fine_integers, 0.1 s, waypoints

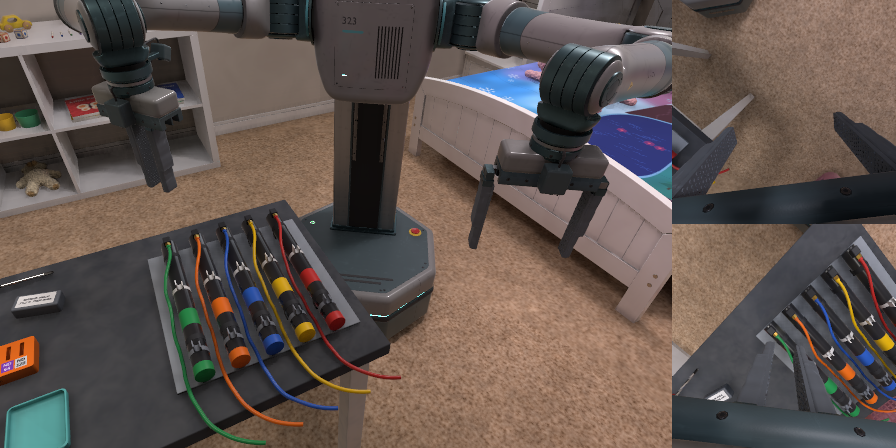R 641 -328 910, -1 1 -100, 31 95 1, 26. L 687 275 883, 0 0 -100, 0 100 0, 128. Camera 1230 51 1325, -77 -9 -63, -13 99 1
64148,-32834,90988,-4947,-30947,-211,2567,68704,27527,88328,1,-31396,-15,12800

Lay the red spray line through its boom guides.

65911,-29438,90080,-8275,-30178,-482,2567,68691,27515,88316,3,-31407,-7,12800
